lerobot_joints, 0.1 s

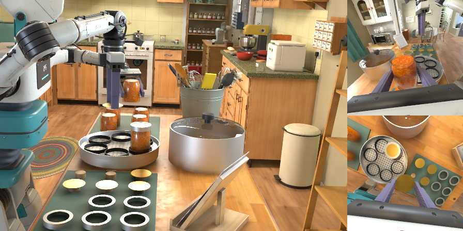R joints 130 43 -104 103 121 -98 44, 405 -196 243, 0 0 -100, 25 -97 0, 64. L joints 89 77 -91 112 -29 42 -69, 460 147 200, 25 -91 -34, -96 -26 0, 71. Torso joints 386. Camera 496 -1515 561, 8 96 -26, 100 -7 5
{"right_j1.pos": 130.4, "right_j2.pos": 43.2, "right_j3.pos": -104.1, "right_j4.pos": 103.1, "right_j5.pos": 121.4, "right_j6.pos": -97.7, "right_j7.pos": 43.7, "right_grip.pos": 50, "left_j1.pos": 88.8, "left_j2.pos": 76.8, "left_j3.pos": -90.8, "left_j4.pos": 112.3, "left_j5.pos": -29.4, "left_j6.pos": 42.4, "left_j7.pos": -69.4, "left_grip.pos": 56, "t1.pos": 386.5}

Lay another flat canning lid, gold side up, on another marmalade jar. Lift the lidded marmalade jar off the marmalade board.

{"right_j1.pos": 131.0, "right_j2.pos": 39.7, "right_j3.pos": -101.4, "right_j4.pos": 99.5, "right_j5.pos": 123.3, "right_j6.pos": -100.1, "right_j7.pos": 37.5, "right_grip.pos": 43, "left_j1.pos": 89.4, "left_j2.pos": 70.9, "left_j3.pos": -91.4, "left_j4.pos": 116.1, "left_j5.pos": -33.2, "left_j6.pos": 36.8, "left_j7.pos": -64.2, "left_grip.pos": 48, "t1.pos": 386.5}
